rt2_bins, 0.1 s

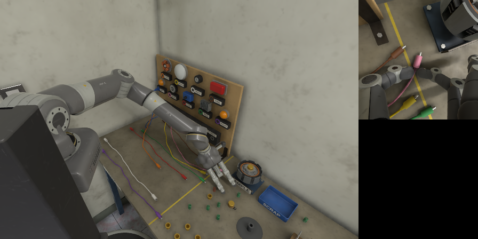R 278 -570 8, 0 -43 -90, -97 -23 11, 6, tips 0 -21 156, 30 112 167, 0 8 157, -30 114 166. Base. Camera -367 -329 798, 82 -6 -58, -7 -100 0

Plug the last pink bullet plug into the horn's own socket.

0 128 128 128 128 128 128 249 128 128 128 128 128 128 128 127 128 128 128 128 128 128 128
